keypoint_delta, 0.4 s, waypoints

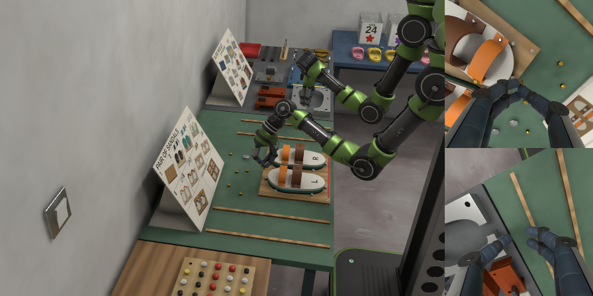R 394 1019 1904, 0 100 -1, -50 0 -87, 22, tips 0 -20 145, 12 19 147, -12 20 147. L 157 1038 1441, -1 100 0, -95 -1 -32, 0, tips 0 6 144, 12 -8 147, -12 -2 144. Base. Camera 1139, 0 56 83, 100 0 0

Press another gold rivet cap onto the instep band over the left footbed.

R500500500502500504497500496t500500500i500500499m500501500 L615477526501501500501501500t500491496i500509496m500503498 B500500500
